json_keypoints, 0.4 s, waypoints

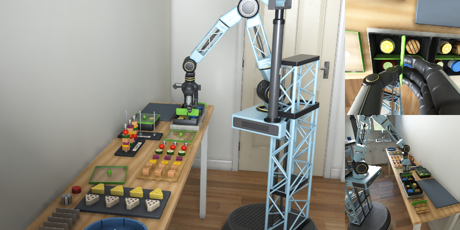R 486 205 988, 7 -12 -99, 47 -87 14, 0, tips 0 -11 175, 30 9 177, 0 8 177, -30 8 177. Base. Camera -1099 2315 1688, 61 -75 -27, -77 -63 0
{"arm": {"points": [478.2, 219.1, 1106.6, 481.6, 213.5, 986.4, 491.0, 196.1, 989.1], "thumb": [0.0, -11.0, 174.7], "index": [30.3, 8.7, 177.2], "middle": [0.0, 8.4, 177.3], "ring": [-30.3, 8.0, 177.4]}, "base": [0.0, 0.0, 0.000]}

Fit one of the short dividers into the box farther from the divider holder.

{"arm": {"points": [478.6, 219.9, 1094.0, 481.7, 213.4, 973.8, 491.0, 196.0, 976.6], "thumb": [0.0, 21.1, 154.9], "index": [30.3, -8.4, 169.0], "middle": [0.0, -8.6, 169.0], "ring": [-30.3, -10.1, 169.0]}, "base": [0.4, 0.0, 0.000]}
